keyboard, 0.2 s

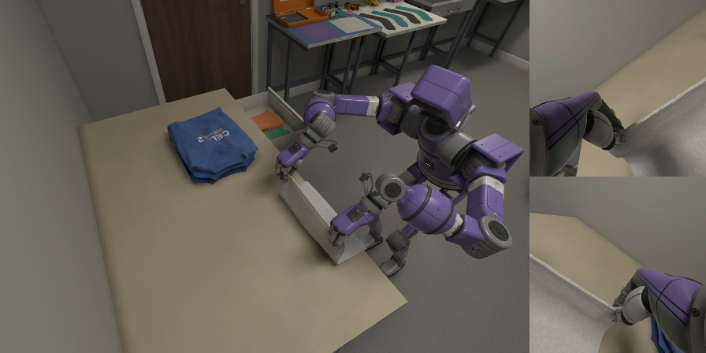R 91 786 733, -12 99 -6, -87 -13 -47, 0, tips 11 40 125, 19 50 125, 4 52 126, -13 47 122. L 225 785 487, -12 99 -7, 87 14 48, 0, tips 16 -41 124, 20 -54 126, 4 -52 125, -12 -47 121. Base. Camera 1697, 1 73 69, 100 -2 0

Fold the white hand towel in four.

R> d15 f1 w8 k2 j4 L> d16 f1 w9 k2 j4
